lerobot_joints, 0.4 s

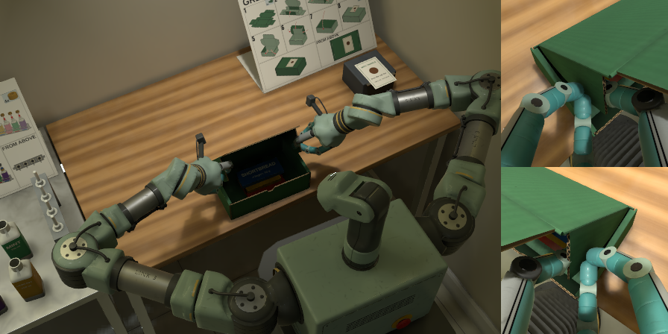R joints 100 53 -105 126 -123 49 -20, 493 -115 938, 42 53 -74, 12 -84 -53, 6, tips 0 -14 148, 9 6 147, -3 7 146. L joints 92 54 -94 125 -123 56 -26, 495 113 939, 41 -53 -74, -13 -84 53, 6, tips 0 16 148, 7 -6 148, -6 -6 146. Torso joints 297. Base. Camera -450 381 2262, 56 -21 -80, -40 -92 -4
{"right_j1.pos": 100.4, "right_j2.pos": 53.0, "right_j3.pos": -105.2, "right_j4.pos": 126.2, "right_j5.pos": -122.8, "right_j6.pos": 49.4, "right_j7.pos": -19.8, "right_grip.pos": 4, "right_thumb_x.pos": 0.0, "right_thumb_y.pos": -13.6, "right_thumb_z.pos": 148.2, "right_index_x.pos": 9.1, "right_index_y.pos": 5.6, "right_index_z.pos": 147.3, "right_middle_x.pos": -3.4, "right_middle_y.pos": 7.2, "right_middle_z.pos": 145.7, "left_j1.pos": 92.0, "left_j2.pos": 53.6, "left_j3.pos": -94.0, "left_j4.pos": 125.5, "left_j5.pos": -123.1, "left_j6.pos": 56.2, "left_j7.pos": -26.4, "left_grip.pos": 4, "left_thumb_x.pos": 0.0, "left_thumb_y.pos": 16.5, "left_thumb_z.pos": 147.7, "left_index_x.pos": 6.5, "left_index_y.pos": -5.7, "left_index_z.pos": 148.2, "left_middle_x.pos": -5.7, "left_middle_y.pos": -5.6, "left_middle_z.pos": 146.3, "t1.pos": 296.6, "forward.pos": 0.0, "left.pos": 0.0, "turn_left.pos": 0.0}

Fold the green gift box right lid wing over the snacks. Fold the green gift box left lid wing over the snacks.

{"right_j1.pos": 94.1, "right_j2.pos": 54.6, "right_j3.pos": -105.7, "right_j4.pos": 131.8, "right_j5.pos": -141.6, "right_j6.pos": 49.4, "right_j7.pos": -12.3, "right_grip.pos": 0, "right_thumb_x.pos": 0.0, "right_thumb_y.pos": -5.2, "right_thumb_z.pos": 144.5, "right_index_x.pos": 1.8, "right_index_y.pos": 0.6, "right_index_z.pos": 143.3, "right_middle_x.pos": -5.5, "right_middle_y.pos": 0.4, "right_middle_z.pos": 145.8, "left_j1.pos": 86.2, "left_j2.pos": 55.2, "left_j3.pos": -95.5, "left_j4.pos": 131.4, "left_j5.pos": -140.0, "left_j6.pos": 54.7, "left_j7.pos": -20.0, "left_grip.pos": 0, "left_thumb_x.pos": 0.0, "left_thumb_y.pos": 8.9, "left_thumb_z.pos": 144.8, "left_index_x.pos": -0.5, "left_index_y.pos": 0.0, "left_index_z.pos": 143.2, "left_middle_x.pos": -3.0, "left_middle_y.pos": -1.1, "left_middle_z.pos": 143.6, "t1.pos": 296.6, "forward.pos": 0.2, "left.pos": 0.1, "turn_left.pos": 0.0}
